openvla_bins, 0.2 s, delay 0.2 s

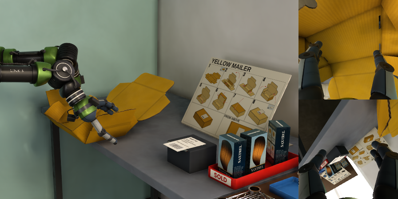R -119 81 1489, 66 48 58, -8 -72 69, 113, tips 0 -65 146, 12 64 147, -12 64 147. L -275 42 1803, 16 96 22, -15 -20 97, 126, tips 0 74 146, 12 -71 148, -12 -74 146. Base. Camera 1398, 0 -96 -27

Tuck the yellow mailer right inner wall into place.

141 120 134 160 166 145 228 128 128 128 128 128 128 128 128 128 119 133 117 121 179 142 255 128 128 128 128 128 128 128 128 128 128 128 128
